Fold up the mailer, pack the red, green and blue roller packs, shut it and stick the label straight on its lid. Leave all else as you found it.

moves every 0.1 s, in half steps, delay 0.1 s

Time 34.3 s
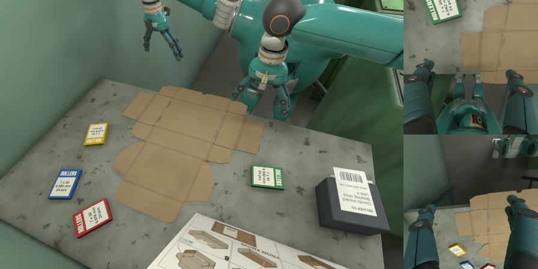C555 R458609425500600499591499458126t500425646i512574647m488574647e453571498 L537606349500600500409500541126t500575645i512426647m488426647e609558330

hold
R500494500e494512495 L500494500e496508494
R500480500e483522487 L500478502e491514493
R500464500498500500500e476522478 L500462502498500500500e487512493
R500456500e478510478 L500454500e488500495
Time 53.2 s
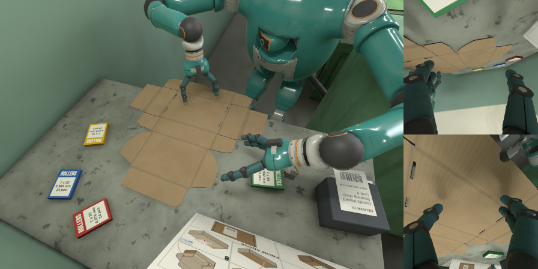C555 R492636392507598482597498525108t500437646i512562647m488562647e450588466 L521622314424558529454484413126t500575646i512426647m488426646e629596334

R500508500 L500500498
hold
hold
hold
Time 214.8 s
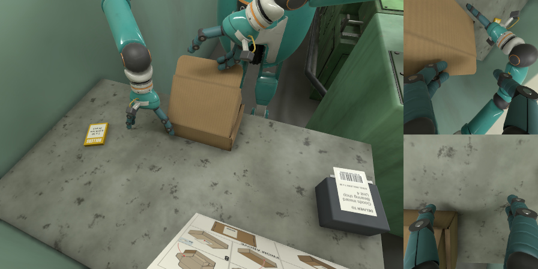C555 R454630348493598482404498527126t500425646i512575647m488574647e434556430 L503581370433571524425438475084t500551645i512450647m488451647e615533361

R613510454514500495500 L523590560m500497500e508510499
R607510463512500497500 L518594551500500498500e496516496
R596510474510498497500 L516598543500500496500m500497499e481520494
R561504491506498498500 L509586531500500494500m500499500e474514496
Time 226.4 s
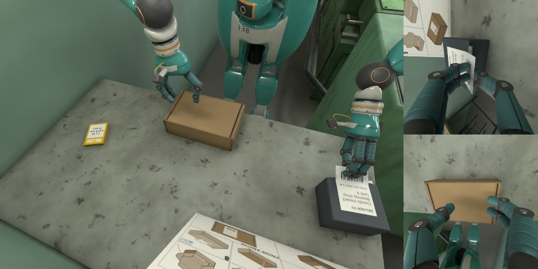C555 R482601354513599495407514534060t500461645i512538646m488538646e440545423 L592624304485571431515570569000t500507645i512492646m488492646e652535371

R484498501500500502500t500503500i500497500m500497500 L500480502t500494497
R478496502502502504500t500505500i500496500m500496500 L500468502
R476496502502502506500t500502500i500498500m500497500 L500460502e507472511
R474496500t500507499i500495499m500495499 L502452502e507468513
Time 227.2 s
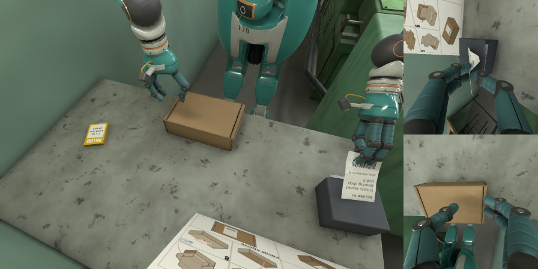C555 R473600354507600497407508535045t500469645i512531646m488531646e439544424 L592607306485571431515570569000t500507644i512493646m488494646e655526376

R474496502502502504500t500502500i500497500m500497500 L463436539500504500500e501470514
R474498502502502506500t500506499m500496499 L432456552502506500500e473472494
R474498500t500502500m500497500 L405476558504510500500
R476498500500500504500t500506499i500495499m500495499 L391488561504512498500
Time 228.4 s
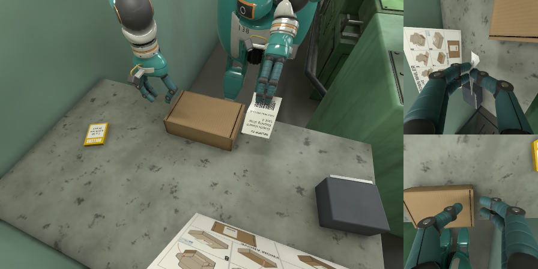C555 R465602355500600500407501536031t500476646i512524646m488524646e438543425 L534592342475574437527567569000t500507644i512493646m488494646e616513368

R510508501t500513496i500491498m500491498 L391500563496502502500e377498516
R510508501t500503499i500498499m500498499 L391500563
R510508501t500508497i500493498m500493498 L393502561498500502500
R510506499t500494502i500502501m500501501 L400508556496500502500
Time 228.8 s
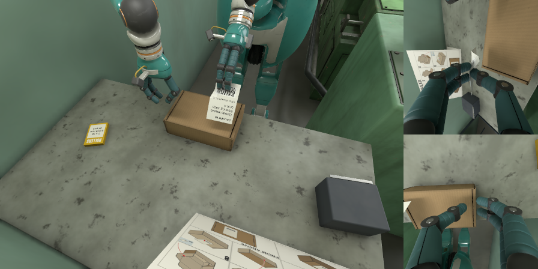C555 R467603355500600500407501537018t500484644i512519645m488519645e439544424 L510592356474572436527569567000t500507644i512493646m488494646e589513370

R510508501m500502501 L416520549
R508508501 L450530528
R506506500 L485534509
L502524500
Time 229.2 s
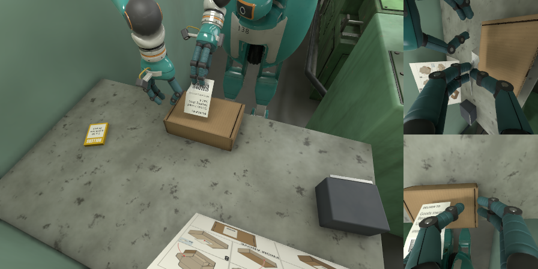C555 R469605356501600500407501537024t500479645i512520646m488520646e439545424 L495597364474571434526570566000t500507644i512493646m488494646e571518376

R502500500
hold
hold
hold
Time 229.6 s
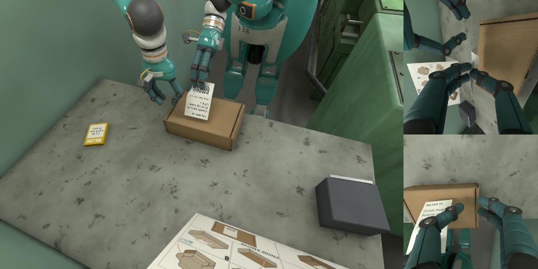C555 R469605355501600500407501536024t500479645i512520646m488520646e439545424 L495599364473571435526571566000t500507644i512493646m488494646e570520376

hold
hold
L494504499498506496500
L490510497497510492500
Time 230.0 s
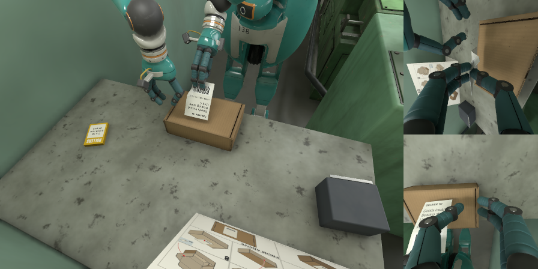C555 R469605355501600500407501536024t500479645i512520646m488520646e439545424 L495599364473571435527571566000t500507644i512493646m488494646e570520376

L488512497495512490500
L490510497495512490500
L494506499498508494500
hold
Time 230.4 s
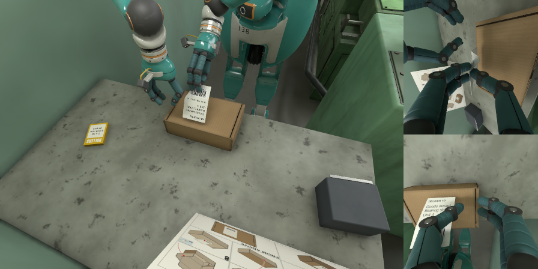C555 R469605355501600500407501536024t500479645i512520646m488520646e439545424 L493601363473571435537570561000t500507644i512493646m488494646e568521377

Lt500498500i500504498
hold
hold
R504502500 L500510500
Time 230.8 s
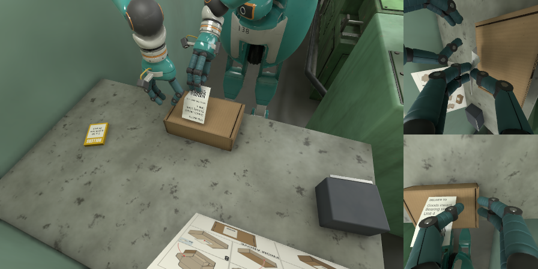C555 R469605355501600500407501536024t500479645i512520646m488520646e439545424 L493601363472571435538570560000t500507645i512493645m488494646e568521377

R506504500 L500520500
R510506497 L502526506
R510506497t500503500i500497500m500498500 L503528512
R510506499t500505498i500497499m500497499 L508532519500498502500
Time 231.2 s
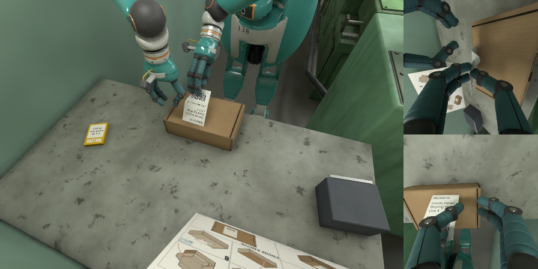C555 R471606355501600500407501536024t500479645i512520646m488520646e440545423 L493606364472571435537570561000t500507645i512494645m488494646e567523376

R510506499t500502500i500498500m500498500 L510532523
R512506497t500506498i500496499m500496499 L510532525502496502500
R512506497t500499501i500500501m500500501 L508532523502496502500
R512508499t500504499i500497499m500497499 L508532519500496502500
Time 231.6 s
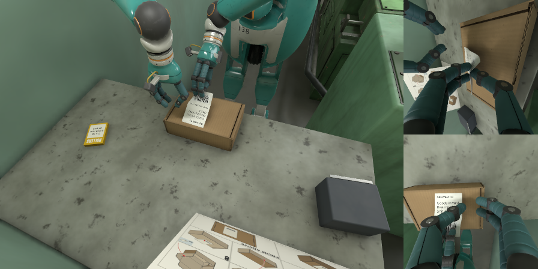C555 R473607355500600500407501536016t500484644i512516646m488517646e441546422 L495613369473571435535570562000t500507645i512494645m488494646e565528377

R510506499t500500501i500499501m500499501 L507530517500496502500
R510506499t500502500i500498500m500498500 L505526514502498502500
R508504497t500508497i500493498m500493498 L503520508502498502500
Rt500501500i500499500m500498500
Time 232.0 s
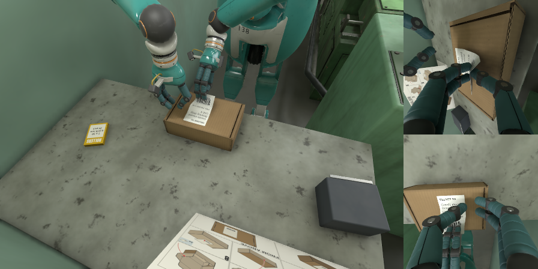C555 R475609354500600500407501537013t500485645i512515646m488515646e441547421 L497619372473571435533570563000t500507645i512494645m488494646e562532377

R502500500t500497502i500501501m500501501
L500500500
R500500500t500497501
R502502500
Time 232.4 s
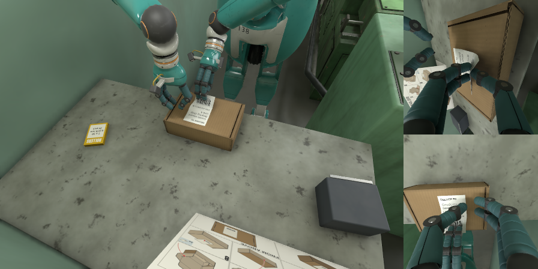C555 R476609354500600500407501537013t500484646i512514646m488514647e442547421 L497620373473571435532570563000t500507645i512494645m488494646e562533377

R518508497
R538518495
R553526492
R559532491
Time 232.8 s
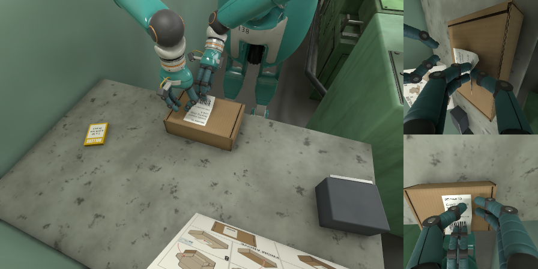C555 R481612353501600500407501537014t500484645i512515647m488515647e444548419 L497620373473571435532570563000t500507645i512494645m488494646e562533377

R546538494
R526540498
R510534501
R504526502 Lt500496499i500503499m500503499
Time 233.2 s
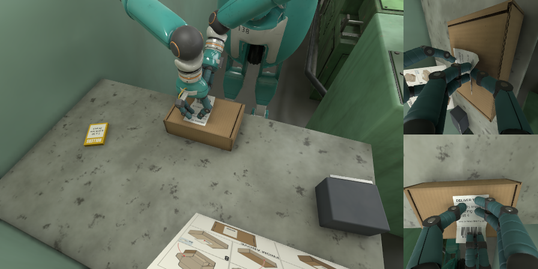C555 R489620352500600500407500537014t500484645i512515647m488515647e449553414 L497620373473571435532570563000t500507645i512494645m488494646e562533377

R500514500
R500504500
hold
hold
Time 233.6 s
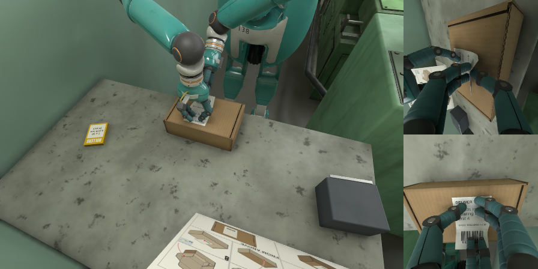C555 R490622352500600500407500537014t500484645i512514647m488515647e449554414 L497619373473571435532570563000t500507645i512493646m488493646e562533377

hold
R500506500i500501500
R500510500
R500514500m500501500
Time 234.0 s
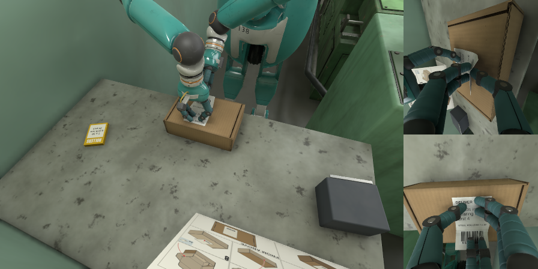C555 R490622352501600500407501537013t500484645i512515646m488515647e449554414 L497619373473571435532570563000t500507645i512493646m488493646e562533377

R500514502
R503512514
R508512527t500499501
R511512537i500501501
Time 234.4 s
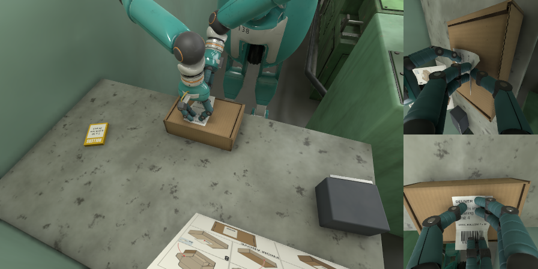C555 R490623354500600499407501537013t500485645i512514646m488515646e448555415 L497620373473571435532570564000t500507645i512493646m488493646e562533377

R513512537
R510514527i500501501m500503502
Rt500498501
Ri500501501
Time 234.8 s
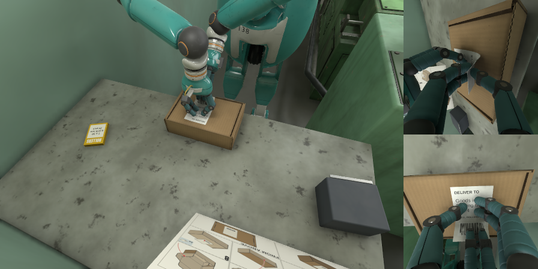C555 R492623359500600498407501537012t500485645i512515646m488513645e446554417 L497620373473571435532570564000t500507645i512493646m488493646e562533377

Rm500504502 Lt500494497i500504499m500505498
Rt500497501m500504503 Lt500495497
R501518508m500505503
R501524508 Lt500494497
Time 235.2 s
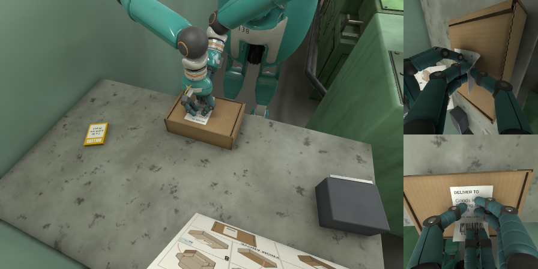C555 R492623359500600499407501537012t500485645i512514646m488513645e446554417 L497620373473571435532570564000t500507645i512494646m488494646e562533377

R503528508i500502501m500506503 Lt500493497i500504498m500505498
R502530506m500507503 Lt500492497i500505498m500506498
Rt500497502m500507504
R501532508m500508504
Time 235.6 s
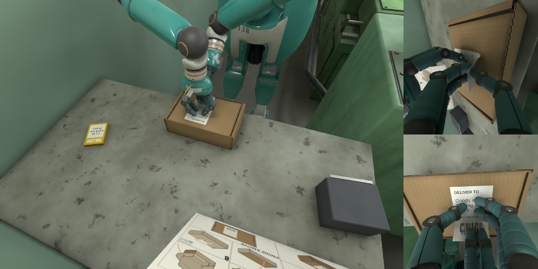C555 R492623359500600499407501537012t500485645i512515646m488513645e446554417 L497620373473571435532570563000t500507645i512494646m488494647e562533377

Rt500496502i500502502
Rm500508504
Rm500509504 Lt500495497i500504498m500505497
R500534506t500495502 Lt500498499i500501499m500502499
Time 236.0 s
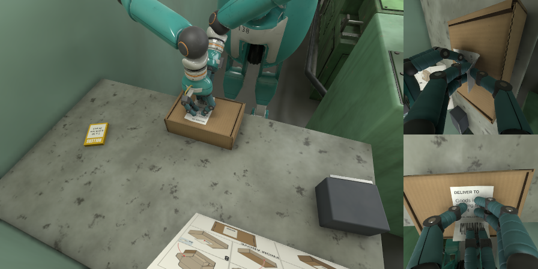C555 R492623359500600499407501537012t500485645i512515646m488513646e446555417 L497620373473571435532570564000t500507645i512494646m488493647e562533377

Lt500501500i500499500m500499500
Rm500510505 Lt500502500i500498500m500498500
R500532506i500503502 Lt500504500i500497500m500496500
Rt500494502m500511505 Lt500505500i500496500m500495500
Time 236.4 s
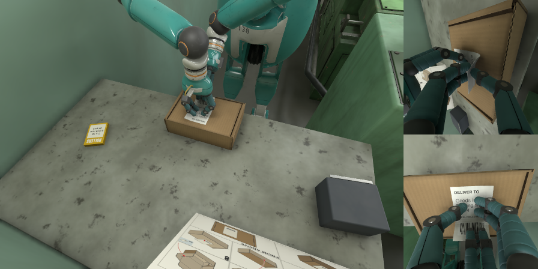C555 R492623359500600499407501537012t500485645i512515646m488513646e446555417 L497620373473571435532570563000t500508645i512492646m488492647e562533377

Lt500509500i500494500m500493500
Rm500512505 Lt500510500m500495500
L500500502500500500500t500510501
Rt500494502m500513505 Lt500503500m500499500
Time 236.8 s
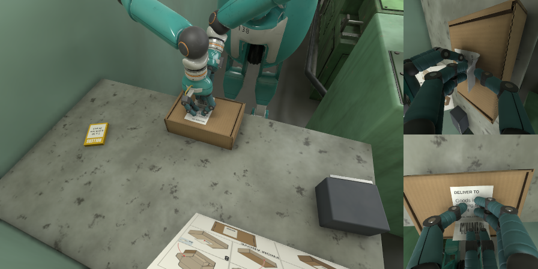C555 R492623359500600499407500537012t500485645i512515647m488513646e446555416 L497620373473571435532570563013t500516645i512486646m488485647e562533377

Lt500499500i500499500
Rm500514505 Lt500497500
Rt500493503
Rm500515505
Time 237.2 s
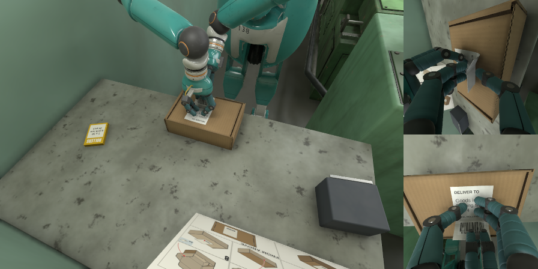C555 R492623359500600499407500537012t500485645i512515647m488513646e446555416 L497619373473571435532571563014t500517645i512485646m488485647e562533377

hold
Rt500492502m500516505
hold
L500502496
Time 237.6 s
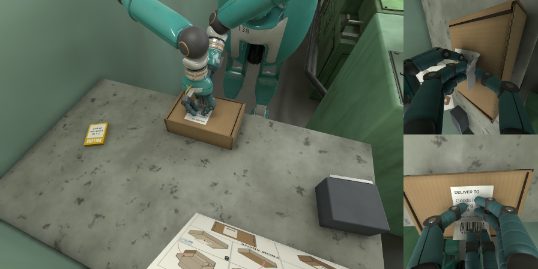C555 R493623359500600499407501537013t500485645i512515647m488513646e446554416 L497619373473571435532571563014t500516645i512485646m488485647e562533377

Rm500516505 L500502494
Rm500517505
Ri500503501
hold
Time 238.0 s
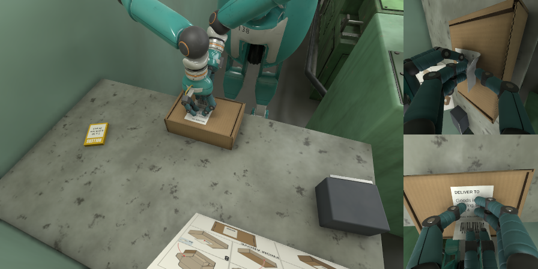C555 R493623359500600499407501537014t500483645i512515647m488514646e446554416 L497619373473571435532571563014t500516645i512485646m488485647e562533377

Rm500518505
hold
R499534508i500502501 L500500502
Rt500494502 L500500506
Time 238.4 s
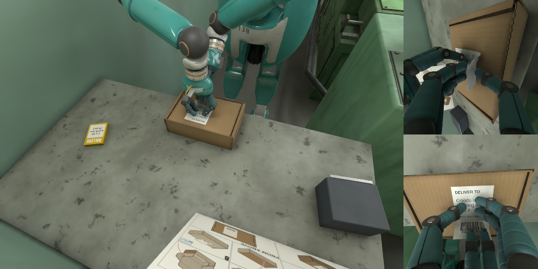C555 R493623358500600499407501537015t500483645i512516647m488514646e446555416 L497619373473571435532571563014t500516645i512485646m488485647e562533377

L501500508
Ri500501501 L503500508
Rm500518504 L503500508
L505498512i500501500
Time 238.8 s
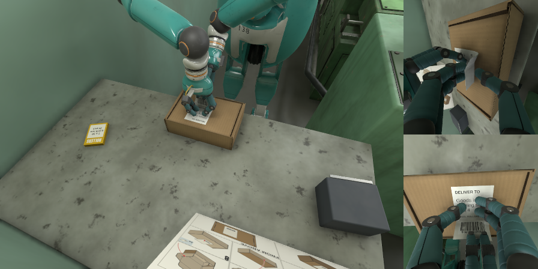C555 R493623358500600499407501537015t500483645i512516647m488514646e446555416 L497619374473571434532571563015t500516645i512484647m488483647e562533377

Rm500519504 L505494516m500503499
Rt500495502i500500501m500518505 L508484519t500503500i500501499m500501498
Rm500518505 L508470519
Rt500497502m500511504 L507460513t500505500i500496500m500496500
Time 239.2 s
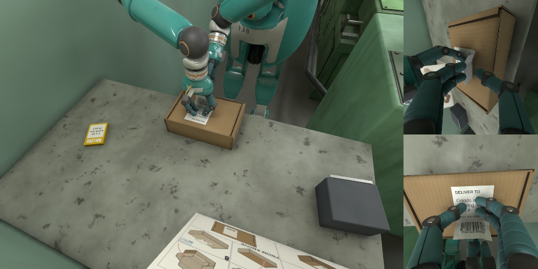C555 R493623358500600498407501537015t500484645i512516646m488515646e446555416 L499616378473571435532571563016t500517645i512484647m488484646e561531378

Rt500503499i500497499m500501500 L510458505502498500500e514462503
Rt500507497i500494498m500496499 L522466494506496501500t500505500i500494500m500494501
L537478481508494501500i500496500
R499534506t500508498i500495499m500494499 L552490472510492501500t500505500i500495500m500494500
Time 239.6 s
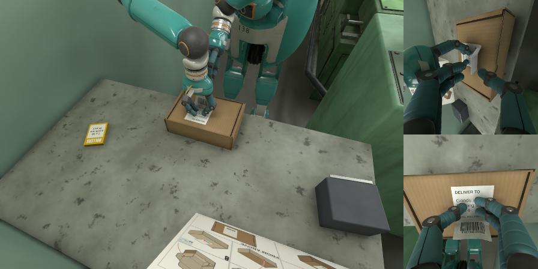C555 R493623359500600498407501537011t500486644i512513645m488514645e446554417 L503608379474572436530569566026t500522645i512479647m488479647e565524378

R500532506t500509497i500494499m500493499 L559492465512490503500m500496500
R502534506t500505499i500496500m500495500 L563494461514488503500t500505500i500495500m500495500
Rt500500501i500501501m500500501 L563496459514488501500
Ri500502502m500502502 L561498459514490501500t500505500i500494500m500495500
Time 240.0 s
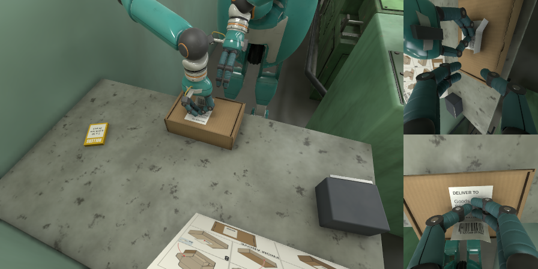C555 R492624359500600499407500537000t500494641i512508643m488508643e446555417 L516606372477577441524563574037t500528645i512474647m488474647e579521371

R502532504 L561498459514490503500i500496500m500496500
R502534504t500494503i500503503m500503503 L563496459514488503500t500505500i500494500m500494500
Rt500493503i500504503m500504503 L563496459514488501500t500504500i500496500m500496500e583488489
Ri500505503 L563498459514490501500t500507500i500493500m500493500e584490495
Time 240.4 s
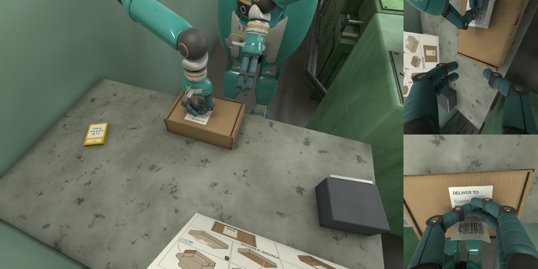C555 R492624359500600498407501537000t500494641i512508643m488508643e446555417 L530605364480583447516556581047t500533645i512468647m488468647e597520366

Rt500492504m500505504 L561496459514490503500t500506500e584492499
Ri500506504 L557496463514490503500
Rt500491504m500506504 L547498468512492501500
L532498475508494501500
